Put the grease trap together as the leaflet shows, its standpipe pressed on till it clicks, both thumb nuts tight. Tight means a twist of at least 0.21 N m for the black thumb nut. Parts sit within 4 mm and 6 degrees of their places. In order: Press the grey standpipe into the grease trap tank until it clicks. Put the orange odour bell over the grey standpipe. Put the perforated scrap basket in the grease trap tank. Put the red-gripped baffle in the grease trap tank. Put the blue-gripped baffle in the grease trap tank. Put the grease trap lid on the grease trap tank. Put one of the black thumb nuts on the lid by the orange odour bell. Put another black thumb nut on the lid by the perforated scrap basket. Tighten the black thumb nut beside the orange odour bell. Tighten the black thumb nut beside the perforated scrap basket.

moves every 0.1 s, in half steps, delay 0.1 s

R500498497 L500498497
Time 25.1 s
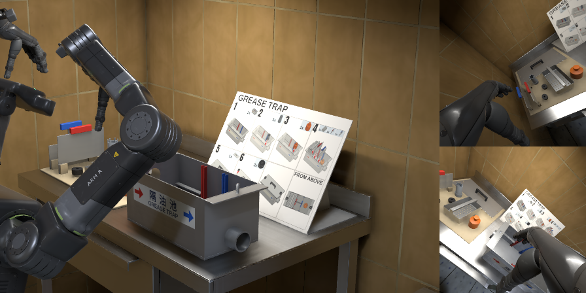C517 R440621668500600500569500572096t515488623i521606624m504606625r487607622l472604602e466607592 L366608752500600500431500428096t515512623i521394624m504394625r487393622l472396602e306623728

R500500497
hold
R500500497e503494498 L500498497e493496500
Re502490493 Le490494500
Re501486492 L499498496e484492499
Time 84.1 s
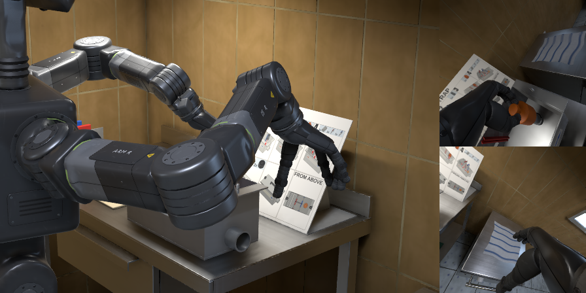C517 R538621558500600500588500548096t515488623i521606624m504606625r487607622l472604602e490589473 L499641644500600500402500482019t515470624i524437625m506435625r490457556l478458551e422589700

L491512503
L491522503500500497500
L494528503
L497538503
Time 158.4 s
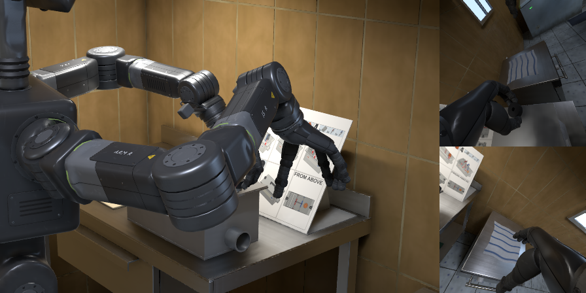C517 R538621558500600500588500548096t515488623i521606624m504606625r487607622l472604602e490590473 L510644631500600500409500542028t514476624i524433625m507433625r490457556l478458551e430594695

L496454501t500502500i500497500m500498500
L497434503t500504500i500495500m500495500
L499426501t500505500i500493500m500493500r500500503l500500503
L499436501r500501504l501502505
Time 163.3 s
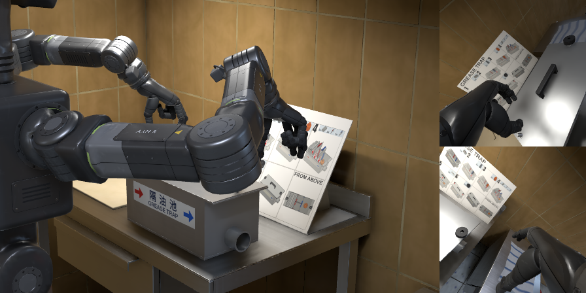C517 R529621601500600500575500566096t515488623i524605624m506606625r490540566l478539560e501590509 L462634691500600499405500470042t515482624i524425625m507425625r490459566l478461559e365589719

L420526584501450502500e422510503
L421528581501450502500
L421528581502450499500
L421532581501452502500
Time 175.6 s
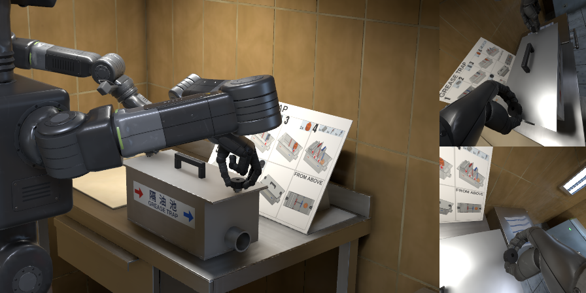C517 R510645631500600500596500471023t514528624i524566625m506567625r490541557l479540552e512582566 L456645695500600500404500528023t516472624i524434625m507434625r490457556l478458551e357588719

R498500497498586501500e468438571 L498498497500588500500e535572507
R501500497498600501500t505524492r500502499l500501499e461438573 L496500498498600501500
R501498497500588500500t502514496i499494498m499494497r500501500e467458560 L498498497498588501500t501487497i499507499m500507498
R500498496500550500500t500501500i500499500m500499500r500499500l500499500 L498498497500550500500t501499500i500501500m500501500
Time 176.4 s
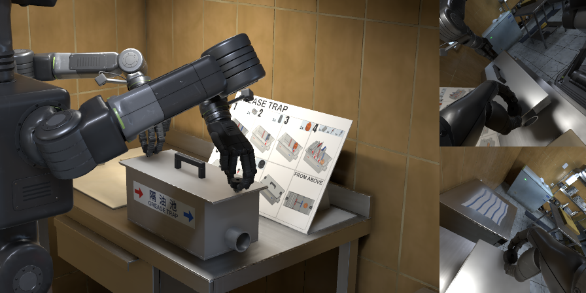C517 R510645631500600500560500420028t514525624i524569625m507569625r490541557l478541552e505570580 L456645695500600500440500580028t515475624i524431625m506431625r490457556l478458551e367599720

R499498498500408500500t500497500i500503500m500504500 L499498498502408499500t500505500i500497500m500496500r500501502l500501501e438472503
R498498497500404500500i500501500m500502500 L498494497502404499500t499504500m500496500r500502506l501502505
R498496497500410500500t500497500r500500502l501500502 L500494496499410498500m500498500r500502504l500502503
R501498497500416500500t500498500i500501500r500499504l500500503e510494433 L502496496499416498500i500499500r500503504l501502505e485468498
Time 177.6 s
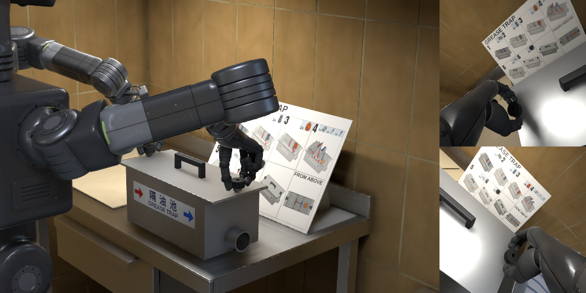C517 R510645631500600499563501578036t515521624i524572625m506573625r490540566l478541558e509574539 L456645695501600500437500422036t515478624i524428625m507427625r490460565l479461559e370586718

R500498500501422502500l501499502 L498498501501420502500
R498496501503428501500m500499500e503532477 L497500499499426503500t500499500i500502500m500501500
R498496501503448501500t500504500i500496500m500496500l501499501 L497500499499448503500t500495500i500505500m500505500
R500498500502476499500 Li500505500m500505500
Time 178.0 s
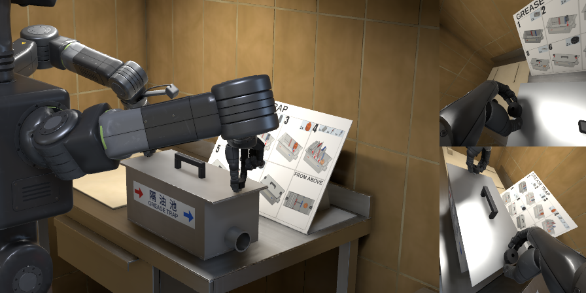C517 R510645631500600500514500599036t515521624i524572625m506572625r490540566l479540560e509578531 L456645695501600500486500401035t515478624i524429626m507428625r490460566l479461559e386584714

Rt500504500m500496500 Lt500495500i500506500m500505500
R496496500500504500500t500504500i500496500m500496500 L496498500500502500500t500499500i500503500
R494498499500524500500m500496500e502510496 L496498500500522500500t501489497i499505498m500505498r500500499l500500499e482496504
R494498499498550501500t500501500i500501500m500499500e506522499 L497498499500550500500t501479494i498510497m499509496r500500497l500500497
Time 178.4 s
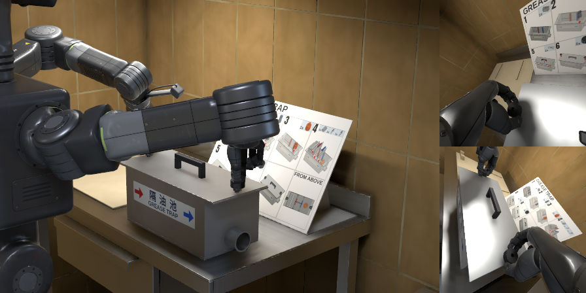C517 R510645631500600500515500599027t514525624i524568625m506567625r490540566l479539560e509580530 L456645695500600500486500401027t516475625i524433626m507433626r490460566l479461559e388584713

R497498499500570500500t502511497i499496499m500495498r500500498l500500499e510530513 L497498499500570500500t502473491i498513496m499512495l501500497
R497498499499584498500t503520494i498491498m499490496r500500497l500500497e516532526 L497498499499584498500r500500497
R498498501499600498500t504525491i498487496m499487494 L496498500499600498500t501474491i498514496m500512496r500500497l501499498e401510523
R498498501500606500500t503523492m499487495r500500497l501500497 L496498500499606498500l500500498
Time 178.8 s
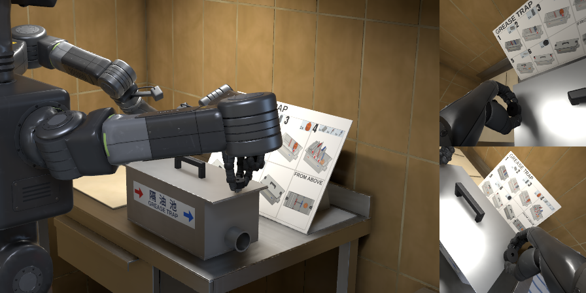C517 R510645631500600499565501576024t515528624i524568625m506567625r490540564l479539557e512585536 L456645695500600500435500424024t516472624i524434625m506433625r490460562l479461556e373585717

R498498501500604500500t502524492i498486496m500486495r500500497l501501498 L497498502500604500500r500500497l500500498
R498496501499598498500l501501498 L498498501499598498500m500513495r500500497l500500498e430506505
R498496501499592498500r500500497l500500498e501478598 L497498499499592498500
R500498500499586498500m499487495l500500498 L497498499499586498500t500475491m500512495r500499498l500499498
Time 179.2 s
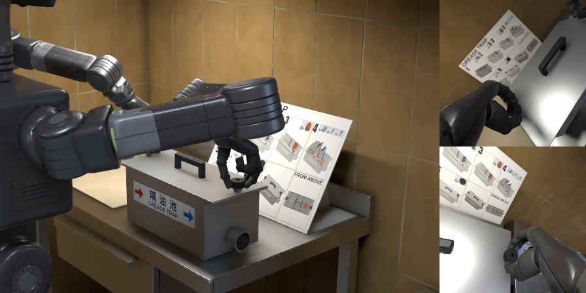C517 R510645631500600500598500518024t514528624i524567625m507566625r490540561l479540555e513582554 L456645695499600500402499482024t516472624i523434625m506434625r490460559l479460553e359586719

R499498498500584500500e494490581 L500498500499584498500
R499498498498582501500t504525491m499488495r500501497l500501498e485476579 L500498500499582498500t500476492i499513496r500499498l500499498
R499498498498582501500e476454576 L500496500499580498500e514552508
R499498498498586501500t503520494i499491497m500490496l500501498e471452572 L499498498500586500500e532572506
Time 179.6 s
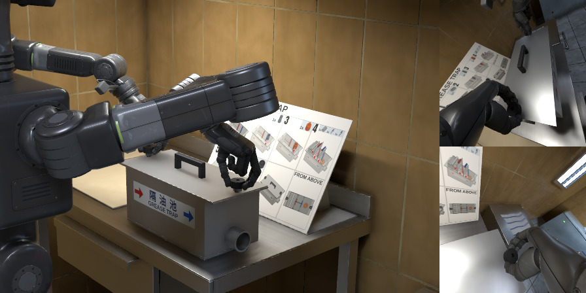C517 R510645631500600500595500468024t514528624i523567625m506566625r490540558l479541553e512579565 L456645695500600501405500532024t516473624i524434625m506434625r491459557l479459552e357589719

R499498498500596500500t503517495i499492498m500491497r499501499e471462567 L499498498498596501500t499477492m500511496r499499499l500499499
R499498498500592500500l500501499e473472559 L499498498497594499500t499478493i498512497m500510496
R499496498500558500500t502518495i499491498r500502499 L501496497497560499500r499498499l500499500
R501498497500522500500t502521494i499489497m499489496
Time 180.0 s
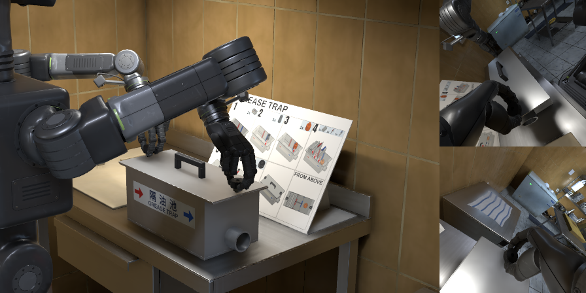C517 R510645631499600500556500417024t515528624i524567625m506567625r490542556l478542551e505571580 L456645695500600499443501582024t516473624i525434625m507433625r490458556l478458551e368600720

R500498496t503521493 L500496496500504500500
Rt503517495i498491498m500491497 Lt499479494i497511497
Lt500480494i498510497m499510497
Lm499509497
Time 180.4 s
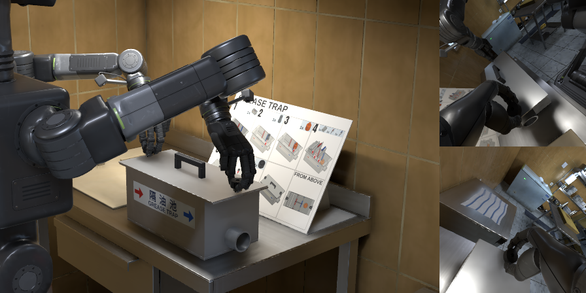C517 R510645631499600500555500416024t515527624i523567625m506566625r490543556l478542551e505571580 L455645695500600499445501583024t515473624i524434625m506433625r490457556l478458551e368600720

hold
R501498494 L502496496t500480494
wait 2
Rt501515496i499493498m499493497 Lt500485496i498507498m500507498
R501498494500498500500t500505499i500498499m500498499 L502496496500498500500t500495499i499502499m500502499
Rt500499500i500501500m500501500 Lt500501500i500499500m500499500
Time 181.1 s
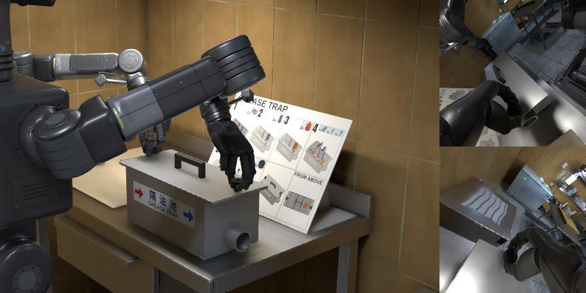C517 R510645631499600500555500417025t515526624i523567625m506566625r490543556l478542551e505571580 L456645695500600499445501583025t515473624i524434625m506433625r490457556l478458551e368600720

R500498496500490500500t500499500i500502500m500502500 L502498496502490499500t500501500
R501498497500454500500t500499500i500502500m500502500 L501498497503454501500t500501500i500498500m500498500
R501500497500418500500t500499500i500503500m500503500e504482460 L498498497501416502500t500501500i500497500m500497500
R498498497500404500500t500497500i500504500m500504500 L497496495500404500500t500504500i500494500m500495500r500501501l500501501e444468501
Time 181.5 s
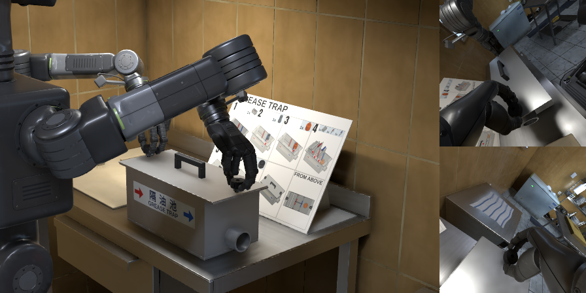C517 R511645631499600500577500436030t516523624i524569625m506568625r490543556l478542551e506569576 L456645695499600500423499563030t515476625i524432625m506431625r490457556l478458551e363598720

R497498495500408500500i500503500 L499496494499408498500t500503500i500496500r500501502l500500503
R498498497502414499500t500498499 L500496496499414498500m500498500r500502506l500501504
R502500499502416499500t500499500m500502500r500500503l500498504 L501500497500416500500r500501504l501502506e492474498
R502498499500418500500r500499504l500499503e508504422 L502498499500416500500i499500500e510470496
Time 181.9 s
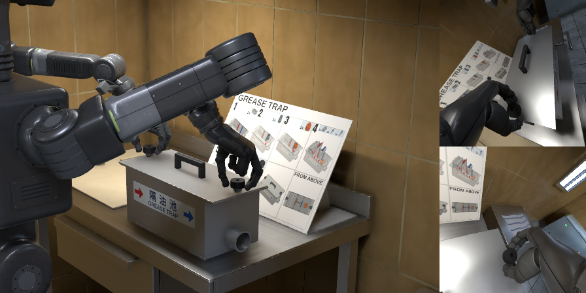C517 R510645631500600499599500486036t516521624i524572625m506571625r490543556l478542551e508568566 L456645695500600500401500514036t515479625i524428625m506428625r490459560l478459554e357594720

R501498497500414500500t499500500m500501500r500498507l501498506 L501498497500414500500r500502503l501501502
R498496497501408502500r499499504l500500503e504518404 L501496497502406499500r500502503l500500502
R498498497501404502500r499501503l500500503 L501496497502402499500
R498498497503402501500r500500502l500500502e496528406 L501496497502400499500r500500502e583480489
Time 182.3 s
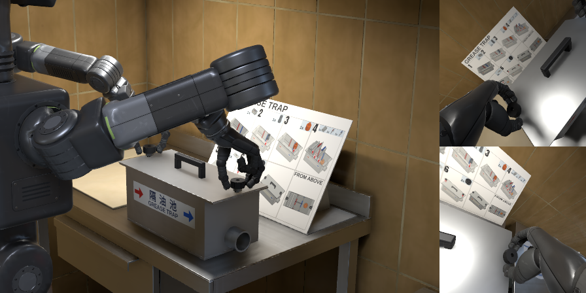C517 R510645631500600499584501554036t515521624i524572625m506572625r490541563l478540557e509572545 L456645695500600500416500446036t515479625i523428625m506428625r490461564l478460558e365588719

R501498497503404501500r500500502 L499498498500402500500l501500501
R499498498500410500500 L500498500501408502500r500499501
R499498498500420500500r500499501l500500501 L498500501499418503500r500499501e581494479
R498498501501426502500r500499501e500526474 L497500499499424503500r500499501
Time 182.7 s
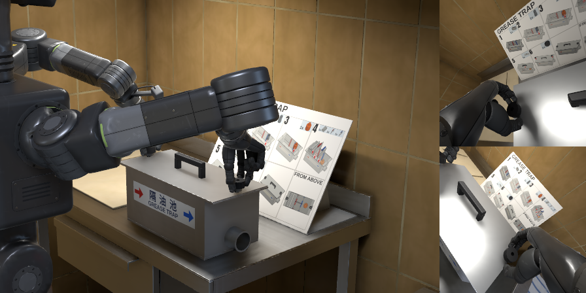C517 R510645630501600498536501593036t515521624i524572625m506572625r490541565l478540558e509576533 L456645695501600500463500407036t515479625i523428625m506428625r490460565l479460559e382586716

R498496501503438501500t500504500i500496500m500496500r500499502l501499501 L497498499501436502500t500494500i500505500m500505500e561482474
R500498500503464501500m500495500 L497500499501464502500
Rt500504500i500496500m500495500 Lt500494500i500505500m500505500
R497496499500500500500t500503500i500501500m500495500 L494498499500500500500t500495500i500505500m501500500
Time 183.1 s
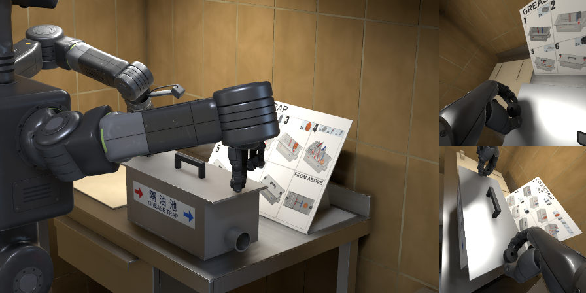C517 R511645631500600500509500600030t515525624i524570625m506569625r490540566l479539560e509580530 L456645695500600500492500400028t515474625i523432626m506431626r490460566l479460559e389584713

R496498500500514500500t500503500m500499500e502508496 L494498499500514500500t500493498i500503499m500504498
R494498499497540499500t500503501m500501500e506516501 L497498499500540500500t501485496i499507498m500508497r500500497l500500497
R496500498497562499500t500501500i500499500m500498499e509522506 L497498499500564500500t501482494i499508497m499511496
R496498500500576500500t501510498i499493499m500492498r500500498l500500498e513534518 L496498500500578500500r500500497
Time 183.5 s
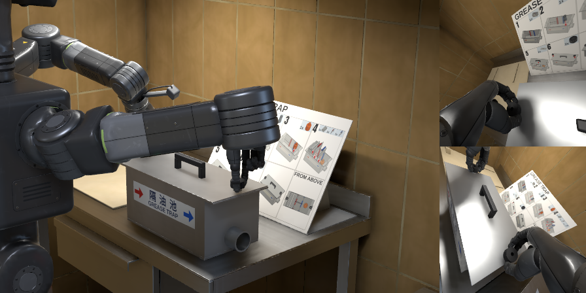C517 R511645630500600499526501597028t515527625i524571625m506569626r490540566l479539560e509582530 L456645695500600500474500403025t516472624i524433625m506431625r490460564l479460558e387583714

R498498501502590499500t502519494i499488498m500487496r500500497l500500497e517530539 L497498499499590498500t501482495i499509498r500500497l501499498
R498498501502602499500t503524491i498486496m499485494l501500497 L498498501499600498500t500480493i499511497m500511496l501499498
R498496501499606498500r500500497l501501497 L498498501499604498500t500477492i498511497m500512496r500500497l501499498
R498496501499604498500t503525491i498486497m499485495r500500497e511476601 L497498499500604500500t501474490i498512496m500513495r500500497l500500498e423508508
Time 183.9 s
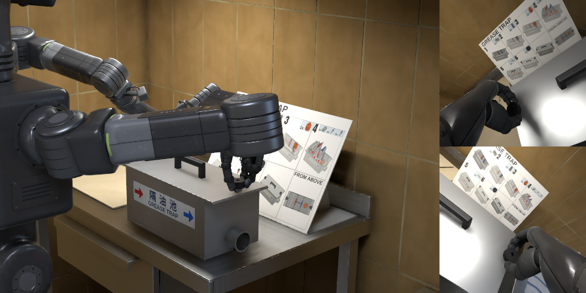C517 R510645631499600499584501554023t515529624i523568625m506566625r490540563l479539556e513586542 L456645695500600500416500446023t516472624i524434625m506433625r490460561l479459555e366587719

R500496500499596498500i499487497m500486495l500500498e502470599 L500498500500596500500l500500498
R502496499500590500500r500500497l500500498e497472591 L500498500499588498500r500499497l500500498
R502496499500584500500t503524492m500488495l500500498 L500496500499582498500l500499498
R502498499498582501500t503522493i498490497m499489496r500501497l500501498e490482579 L502496499499582498500
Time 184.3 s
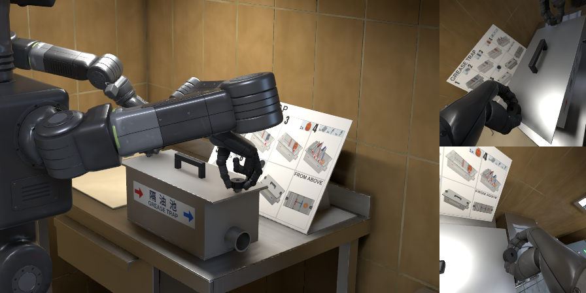C517 R510645631500600500600500494023t514528624i524567625m507565625r490540560l479540554e513582560 L455645695500600500400500506023t516472624i523434625m506433625r490459557l479459552e357588719

R502498499498582501500t503520494i498491498m499490496l500501498e481462575 L502498499499580498500e510540505
R501498497498584501500t503519495i498492498r500501498e474454572 L502496499497582499500t500474491m500512496r500498499l500500499e524564504
R501498497498592501500t503518495i499493498m500491497r500501498l500501499e471454572 L502498499498592501500e546566507
R502498496498602501500t502515496i499494498m500493497r500501499e469464568 L503498498498602501500t499478493i499510498m500510497
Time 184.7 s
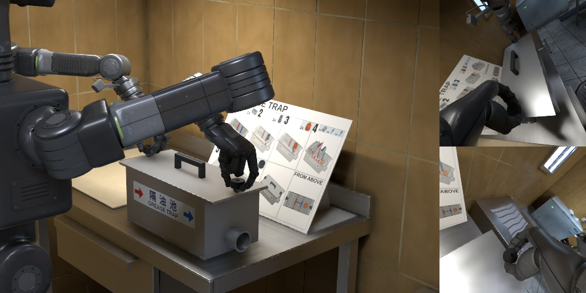C517 R510645631500600500585500447024t514527624i523567625m506565625r490541557l478541552e510576570 L455645695500600500415500553023t517472624i523434625m506433625r490458556l478458551e359595720

R502498496500576500500t501507498i500497499m500497499 L502496496500576500500t499491498i499504499m500504499r500501500
Rt499500500i500501500m500501500r500499501l500499501e492492517 Lt500501500i499500500m500500499l500500501
Rt501499500i500501500m500501500 Li500499500m500499500
R501496497500496500500t501499500i500503500m500502500 L501498494498496501500t499501500i500499500m500498500
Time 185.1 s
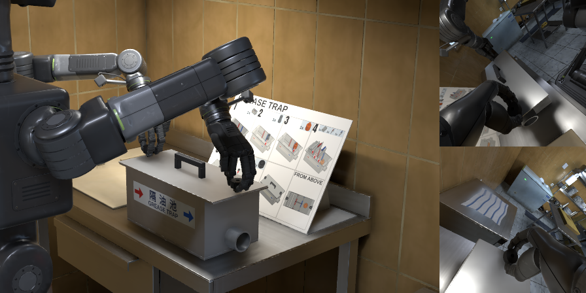C517 R510645631500600500556500417027t513525624i524567625m506566626r490541557l478541552e506572579 L456645695501600500444500583026t518474624i523433625m506433625r490459556l478459551e368601720

R501498497500462500500t501499500m500503500 L501498497498464501500t499501500i500498500m500497500
R501498497500422500500t501497500i500505501m500505500e505484462 L501498497499422503500t499503500i500496500m500496500
R498498497500404500500t502496500i500503501m500505500r500500502l500500503 L498498497501404502500t499503499m500498500e443468502
R497498495500406500500i500502500r500501505 L498496492499408498500
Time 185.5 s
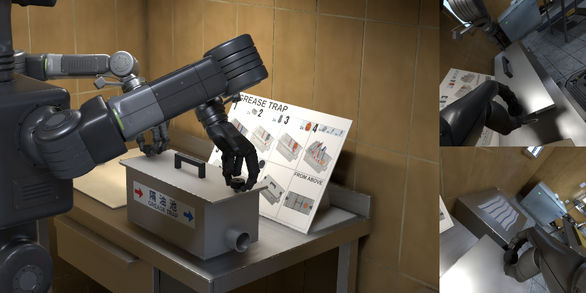C517 R511645631500600499585500448035t514521625i524572626m506571626r490540558l478540553e506569573 L456646695499600500415499552033t517477624i524430625m506429625r490459556l478459552e360597720

R498498497500414500500t501499500e510492435 L499496494499414498500t499502500r500501502l500500501
R501498497501416502500t500501500r500500503l500500502 L501496497500416500500m500499500r500501504l501501504
R502498499501416502500r500500502 L501498497500416500500t498500500i500499500l500501503e505466497
R501500497500416500500r500500502l500500502 L501500497500414500500t499500500m501499500r500500506l501502505
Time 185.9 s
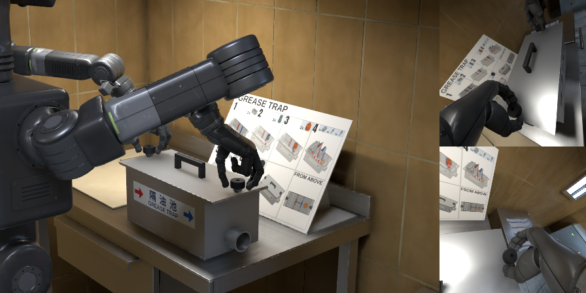C517 R511645631499600499600501505037t515521625i524572625m506573626r490541563l478540556e509569559 L456645695500600500400500496036t516479624i524429625m506428625r491460560l478459555e357592720

R499498498502410499500e505516408 L501498497500408500500
R498498497503404501500r500500502l501500502 L499498498500402500500r500500504
R498496497503402501500r500499502l501499502e497530403 L499496498502400499500l500500502e580480489
R500496496502404499500l501499502 L501496497503400501500r499500502
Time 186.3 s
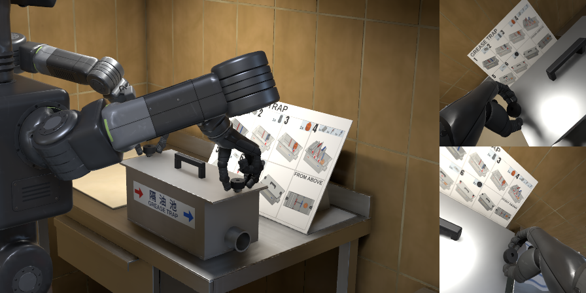C517 R510645631500600499576501565036t515521625i524573625m506573626r490541565l478540558e509573541 L456645695501600499424500436036t516479624i524428625m507428625r491460565l479461558e368588719

R499498498500408500500 L502496499501406502500
R500500500501418502500e494518459 L500498500501416502500r500500501e583490479
R500498500501424502500 L497500499501422502500
R500496500503434501500t500504500i500496500m500496500e503532482 L496500500501432502500t499497500i500503500m500503500e564486475
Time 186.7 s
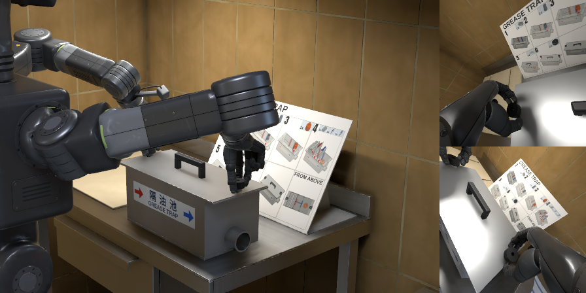C517 R511645630500600499527501596036t515521625i524573625m506573626r490540566l479539559e509577531 L456645695501600500474501404036t516479624i524428625m507428625r490460566l478461559e385586715

R498496501503460501500t500506500i500495500m500494500 L497498499499460503500t499495500i500505500m500505500
Ri500495500 L497496499
Rt500505500i500499500m500494500 Lt500496500i500505500m500505500
R494498499500508500500t500505499i500497499m500496499 L494500499500508500500t500496500i500505500m500499500
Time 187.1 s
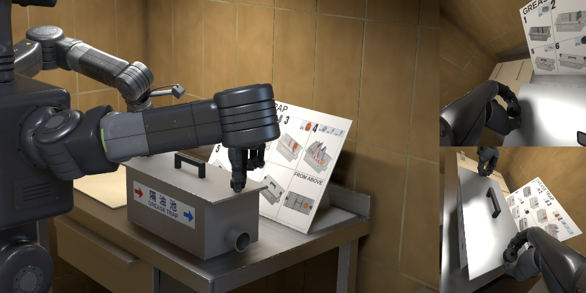C517 R511645631500600500509500600028t515526625i524569626m506568626r490540566l479539559e509581530 L456645695500600500491500400028t515475624i524432625m507431625r490460566l478461559e389584713

R496498498497534499500t501515496i499492498m500492497r500500498l500500498e503512498 L494500499500534500500t500501500i500501500m500501500
R496500498497560499500t502519494i499490497m500491495r500500497e509526506 L496500498500560500500t501491498i499505499m499506498r500500499l501500499
R497498499500576500500t503521493i498488497m499488495l501500497 L496498500500576500500t501481494i498510497m499512496r500500497l501500497
R497498499502586499500t504523492i498486496m499487494r500500497 L497498499499586498500t502478493i498511496e418506522
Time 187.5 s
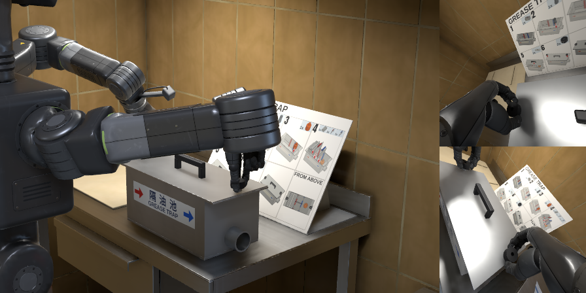C517 R511645630500600499536501593024t514529624i524568625m506567625r491540564l479539558e510583530 L456645695500600500464500407025t515473624i524433626m506432625r490460565l479461559e384585715

R498498501499592498500t504523491r500500497l501501497 L497498499499592498500t501477492i499512496m500512495r500500497
R498496501499598498500 L497498499499596498500t501476492i499512496m500512495r500500497l500500498
R498496501500602500500r500500497l500500498 L498498501499600498500l500500498e416510509
R500496500502600499500t503524492m500489496l500500498 L500498500499600498500r500500497l501499498
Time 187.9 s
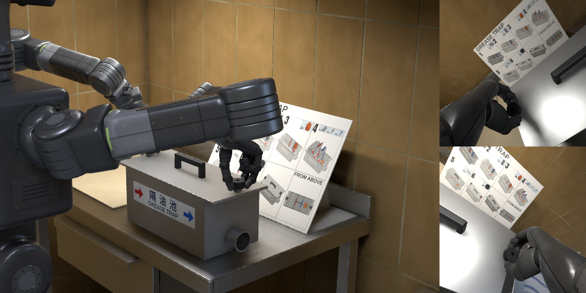C517 R510646630499600500589501545023t515528624i524568625m506566625r491540561l479540554e512580545 L456646695499600500411499455023t516472624i524435625m506433625r490460561l479461555e363587719

R500496500499592498500r499500497l500500498 L499498498500592500500r500500497l501499498e454504502
R502496499497584499500 L500496500500584500500
R502498499498582501500r500501498l500501498 L502496499499580498500r500499498l500500498
R502498499500582500500e492494571 L502496499499580498500
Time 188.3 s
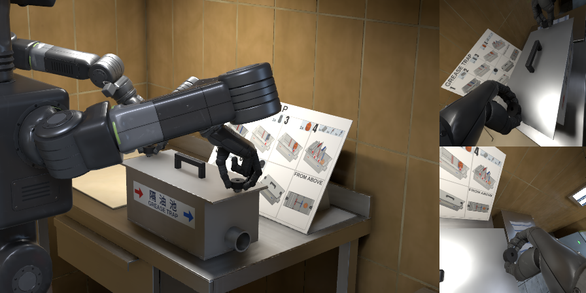C517 R510645631499600500599501486023t514527624i524567625m506565625r490540558l479540552e512579562 L456646695499600500401499514023t516472624i524435625m506434625r491460558l479460553e357589719

R502498499500582500500e482474570 L502496499501582497500e518552506
R502498496498588501500i498489497r499501499l500501499e471458572 L501498497502590499500t500476491m500511496r499499499l500499499e537570503
R502498496498600501500e468458571 L501498497500600500500
R502496496498590501500t505524492m500491497r499501499e471468560 L502496496498590501500
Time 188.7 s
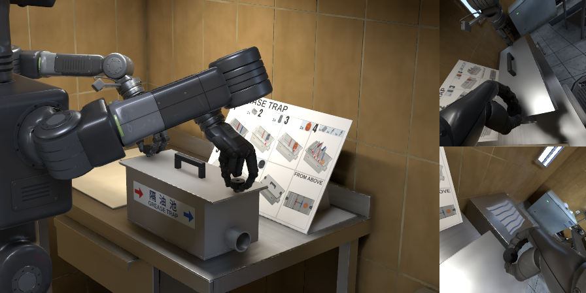C517 R510646631499600500573500431023t514527624i524567625m506565625r490541556l478542551e507573576 L455646695500600500427500568023t516472624i524434625m506433625r490459557l479459552e364599720

R502496496500552500500 L502496496497554499500t499476492r500499499l500499499
R501496494500518500500 L501496494
Rr500502500
hold
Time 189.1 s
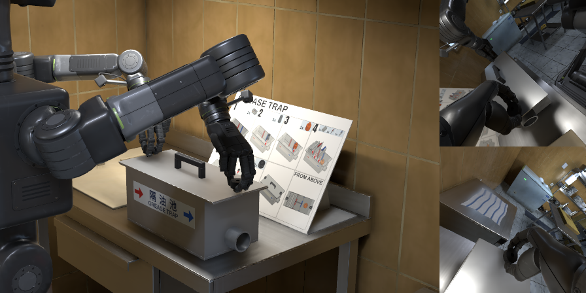C517 R510645631500600500555500417024t515527624i524567625m506565625r490542556l478542551e505571580 L456646695501600499445501583023t516472624i524435625m506434625r490458556l478458551e368601720

R504498495t504523492i498490497 L501498497500500500500
hold
Lt498476491m500510496r500499499
hold
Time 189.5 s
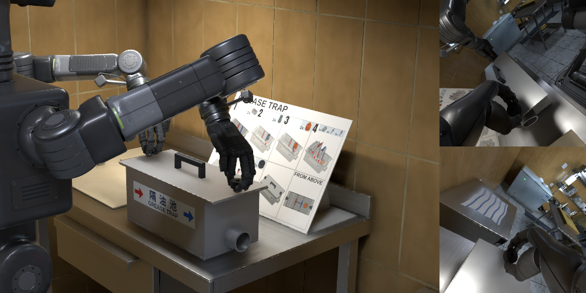C517 R510645631500600500555500417024t514527624i524566625m506565625r490543556l478542551e505571580 L455646695501600499445502583023t516472624i524435625m506434625r490458556l478458551e368601720

Rt504521494i498491498m500492497 Lt498478493i498510497m500509497
Rt502510498i499496499m500497499 Lt499490498i499505499m500504499
Rt500499500i500501500m500501500 L501496494503498501500t501500500i500499500m500501500r500501501
R502498496500498500500 Lt501501500m500499500
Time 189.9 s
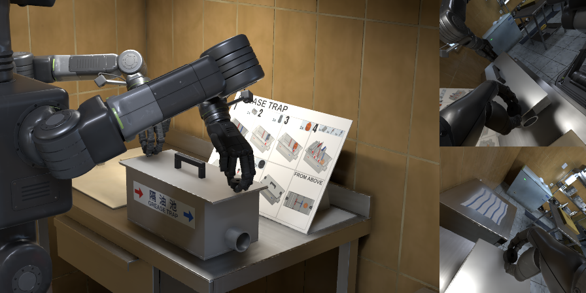C517 R510645631500600500555500417026t514525624i524567625m506566625r490543556l478542551e505571580 L456645695501600499445501583025t516474624i524434625m506433625r490457556l478458551e368601720

R502498496500496500500t500499500i500502500m500502500 L502498496501496502500t500501500i500498500m500498500
R501498497501466502500t501499500i500503500m500503500 L501498497501466502500t500501500i500498500m500497500
R501498497501426502500t501498500i500504500m500504500 L501498497501426502500t499502500i500496500m500496500e448478504
R498498497501404502500t501497499m500505500r500498503l500499504 L497496495501404502500t499502500
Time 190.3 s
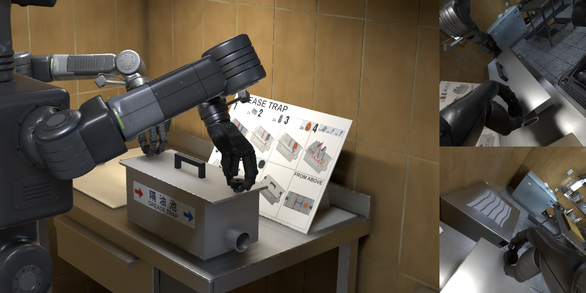C517 R511645631499600500574500432032t514522624i524570625m506569625r490543556l478542551e506570577 L456646695500600500426500567031t516477624i524431625m506430625r490458556l478458551e364599720

R497498495500406500500r500499503l500499503 L496496493500408500500t500502499e455462499
R498498497502414499500t500499500r500498506l501498506e507490439 L499498494499414498500i500499500r500501502l500501502e470466497
R499498498502418499500i500501500r500499503l500500503 L501498497500416500500t499501500i500499500l500501503
R500498500500418500500r500500502l500500503 L502498499500416500500r500501506l501502506e507468496
